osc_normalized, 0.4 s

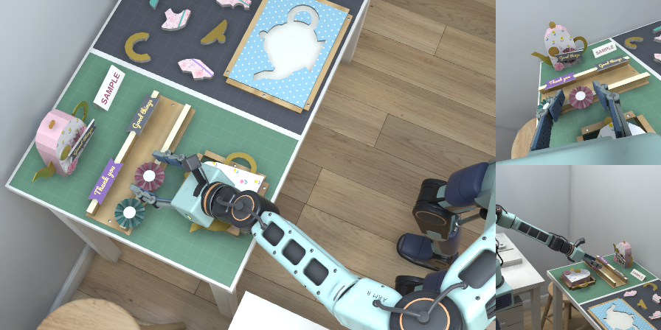R 706 137 64, 81 -19 -55, -23 -97 0, 68. Camera 404 454 1251, 10 -31 -94, -95 -31 0

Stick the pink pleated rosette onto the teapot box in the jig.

[0.000, 0.000, -0.058, 0.000, 0.000, 0.006, 0.01]
